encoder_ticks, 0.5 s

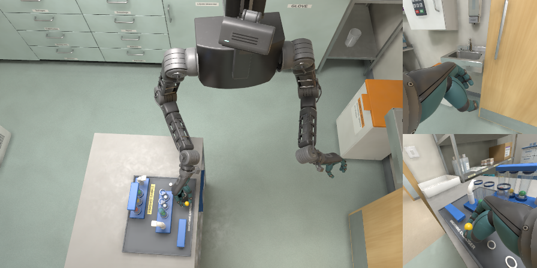R joints -15 17 -13 111 -30 -52 112, 502 -265 65, 63 30 -72, 43 -90 1, 8, tips 15 31 124, 15 63 125, 6 44 71, -10 40 62. L joints -10 23 -8 110 -36 -100 133, 415 458 94, 45 38 -81, 45 -88 -16, 41, tips 15 -19 124, 24 -75 125, 6 -75 125, -10 -40 66. Torso joints 511. Camera 848 -164 1570, -42 0 -91, 6 100 -3
1877,2242,1895,3306,1710,1455,3328,8,15,31,124,15,63,125,6,44,71,-10,40,62,1935,2304,1953,3295,1633,910,3561,41,15,-19,124,24,-75,125,6,-75,125,-10,-40,66,511

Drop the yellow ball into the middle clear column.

1862,2369,1961,3475,1924,1391,3220,0,15,41,121,16,54,123,6,44,66,-10,41,57,1935,2304,1953,3296,1632,910,3561,41,16,-18,124,24,-76,125,6,-75,125,-10,-40,65,511
